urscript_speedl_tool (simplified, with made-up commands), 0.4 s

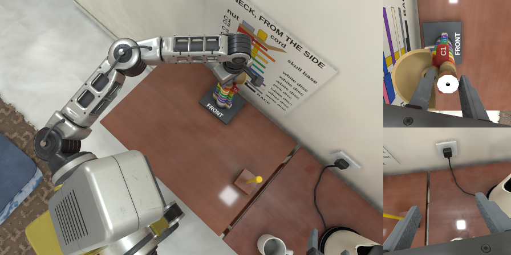R 352 760 -129, 39 73 56, 82 0 -57, 80. L 121 851 356, 0 100 0, -83 0 -56, 35. Base. Camera 1117, 0 97 23, 100 0 0

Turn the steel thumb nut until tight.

right: speedl(in_tool([0.000, 0.000, 0.000, 0.00, 0.00, 0.00]), a=5)
right: rq_move(70)
left: speedl(in_tool([0.000, 0.000, 0.000, 0.00, 0.00, -0.81]), a=5)
left: rq_move(209)
set_base([0.000, 0.000, 0.000])
